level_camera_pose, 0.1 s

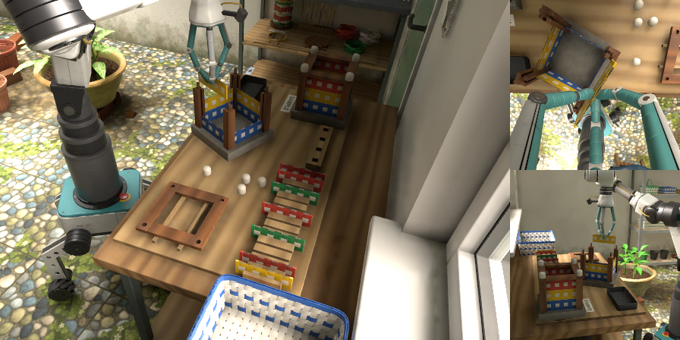R -87 481 876, 3 100 3, -74 4 -67, 0, tips 0 -8 199, 4 4 199, -4 4 199. Base. Camera 1481, 3 67 75, 100 -5 0
R478620469503600503426504433000t500500500i500500500m500500500 B500500500

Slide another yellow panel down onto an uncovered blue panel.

R478622469502600502426503433008t500513495i485490493m516489492
